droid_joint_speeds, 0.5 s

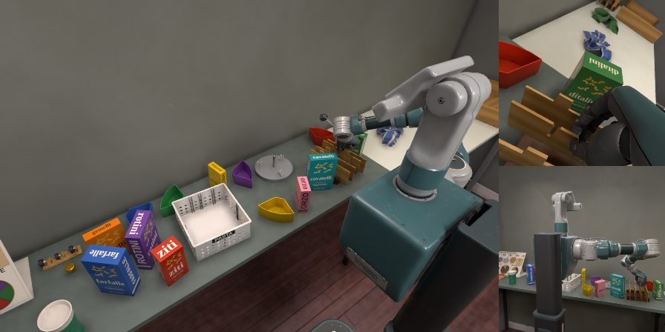R joints 92 65 -117 98 49 -81 133, 533 -429 101, 17 -1 -99, 9 -100 3, 1, tips 15 39 124, 23 55 125, 6 54 125, -10 40 63, -21 39 57. Torso joints 713. Base. Camera -116 509 921, 63 -43 -65, -57 -82 -1

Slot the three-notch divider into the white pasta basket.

[0.08, 0.05, 0.06, 0.05, 0.04, -0.10, -0.08, 1.00, 0.000, 0.000, 0.000, 0.000, 0.000, 0.000, 0.000, 0.000, 0.000, 0.000, 0.000, 0.000, 0.000, 0.000, 0.000, 0.000, 0.000, 0.000, 0.000]
